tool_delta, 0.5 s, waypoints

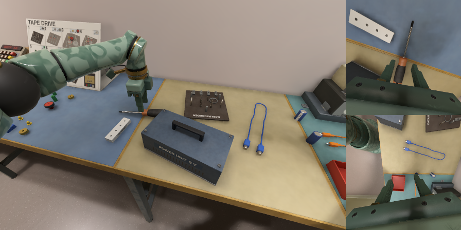R 357 129 234, -2 100 0, 1 0 100, 55. L -116 360 446, 0 100 0, 13 0 99, 44. Base. Head 0 43. Camera 1255, 0 68 73, 100 0 0

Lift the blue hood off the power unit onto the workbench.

R500500500 L470475408500500508496 B500500500
